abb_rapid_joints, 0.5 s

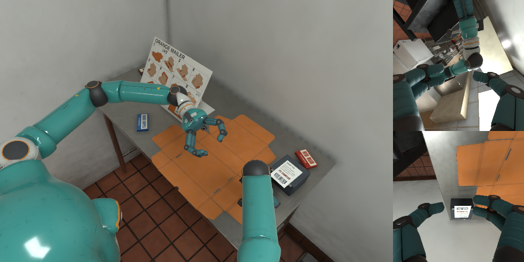R joints -67 147 82 88 94 -63 -46, 579 -266 172, 38 0 -93, -1 100 0, 48, tips 0 -33 130, 12 32 131, -12 32 131. L joints 95 45 -64 82 -17 48 -21, 490 -111 347, -21 -97 -12, 76 -24 60, 48, tips 0 33 130, 12 -32 131, -12 -32 130. Torso joints 463. Base. Camera 115 -438 972, 46 49 -74, 74 -67 2
T_ROB_R: MoveAbsJ [-66.9,146.6,82.3,88.0,93.8,-63.0,-45.7], vmax, fine, tool0;
T_ROB_R: g_MoveTo 48.2;
T_ROB_R: Set_thumb [0.0,-33.2,129.7];
T_ROB_R: Set_index [11.5,32.1,130.6];
T_ROB_R: Set_middle [-11.5,32.1,130.6];
T_ROB_L: MoveAbsJ [95.1,45.1,-64.4,81.6,-16.6,47.5,-21.4], vmax, fine, tool0;
T_ROB_L: g_MoveTo 48.0;
T_ROB_L: Set_thumb [0.0,33.2,129.9];
T_ROB_L: Set_index [11.5,-32.1,130.6];
T_ROB_L: Set_middle [-11.5,-31.7,130.4];
Set_torso [463.3];
Set_base [0.0,0.0,0.0];

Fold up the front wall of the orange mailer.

T_ROB_R: MoveAbsJ [-66.8,146.5,82.3,88.1,93.8,-63.1,-45.7], vmax, fine, tool0;
T_ROB_R: g_MoveTo 48.1;
T_ROB_R: Set_thumb [0.0,-33.6,129.2];
T_ROB_R: Set_index [11.5,32.4,130.7];
T_ROB_R: Set_middle [-11.5,32.4,130.7];
T_ROB_L: MoveAbsJ [90.4,47.5,-65.8,84.5,16.5,17.4,-21.5], vmax, fine, tool0;
T_ROB_L: g_MoveTo 47.8;
T_ROB_L: Set_thumb [0.0,33.2,129.8];
T_ROB_L: Set_index [11.5,-32.0,129.9];
T_ROB_L: Set_middle [-11.5,-32.6,130.6];
